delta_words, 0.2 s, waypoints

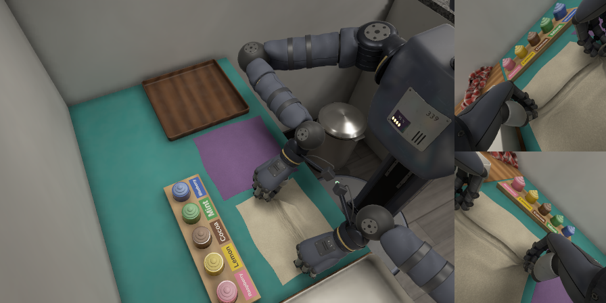R 125 819 419, -1 100 0, -86 -1 -52, 1, tips 16 40 122, 22 53 125, 4 58 125, -13 52 121, -28 54 109. L 204 820 243, 0 100 0, 96 0 28, 0, tips 16 -39 125, 23 -52 126, 4 -52 126, -12 -47 122, -28 -49 109. Base. Camera 837, 0 82 57, 100 0 0

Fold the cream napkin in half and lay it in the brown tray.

R up 15 tipaway 0 close 1t500509497i499494498m500498499r500500500l501499500 L right 1 up 16 away 1 tipaway 0t501482494i498512495m501505497r500500500l500500500 B500500500
